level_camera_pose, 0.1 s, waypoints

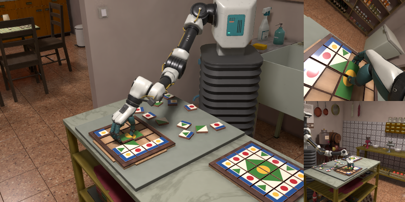R -137 699 1081, 0 100 0, -83 0 -56, 46, tips 15 15 124, 24 76 126, 6 77 125, -10 43 56, -22 42 51. Base. Camera 751, -1 45 90, 100 3 0
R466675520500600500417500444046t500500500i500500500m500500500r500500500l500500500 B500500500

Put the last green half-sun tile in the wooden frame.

R466675520499600500417499444032t501513499i500492499m500495499
